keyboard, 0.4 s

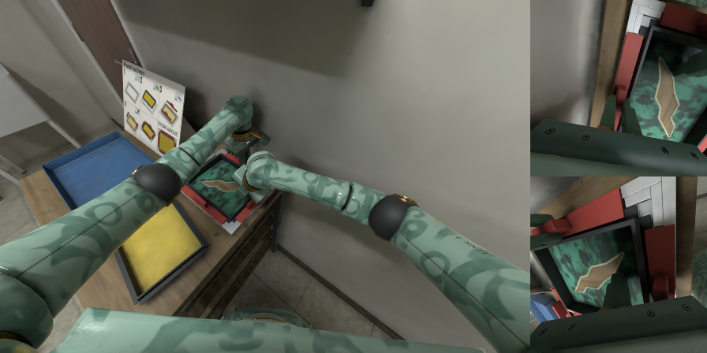R -78 509 345, -35 89 28, 70 45 -55, 0. L -74 478 465, 1 100 1, -62 1 -78, 11. Base. Camera 524, 0 77 63, 100 0 0

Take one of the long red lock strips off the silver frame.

L> r3 w1 x11
